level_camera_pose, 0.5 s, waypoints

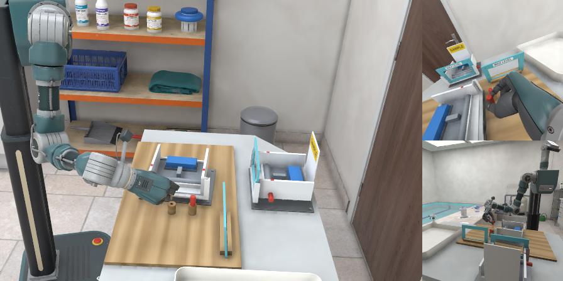R -74 763 1038, 40 61 68, 86 1 -51, 3, tips 15 34 124, 16 60 125, 6 44 64, -10 41 57, -22 41 52. Base. Camera 874, 3 51 86, 100 -5 0
R482691509540561568586501449003t500500500i500500500m500500500r500500500l500500500 B500500500

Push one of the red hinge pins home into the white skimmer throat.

R480690511533566567590500456000t501510497i502489496m500501499r500501499l500501499
